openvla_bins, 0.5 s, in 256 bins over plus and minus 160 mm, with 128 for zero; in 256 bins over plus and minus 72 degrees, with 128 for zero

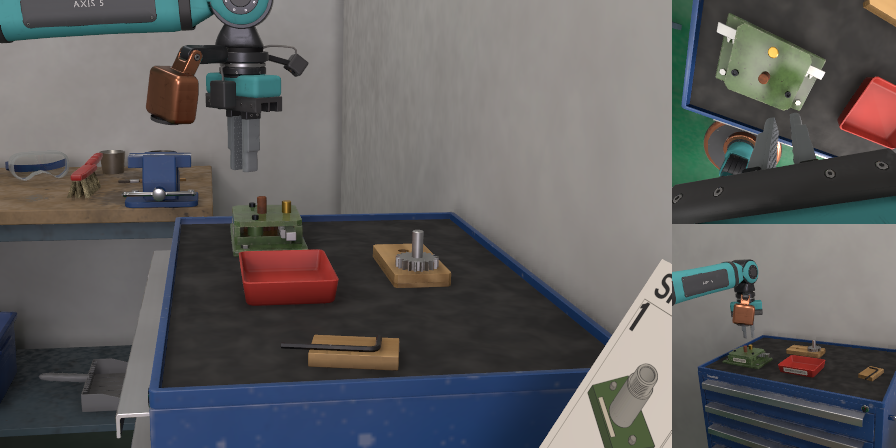R -128 -87 1206, -1 97 22, 70 17 -69, 16. Camera 1277, 1 -97 -23

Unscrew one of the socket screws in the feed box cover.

136 153 135 127 157 135 38
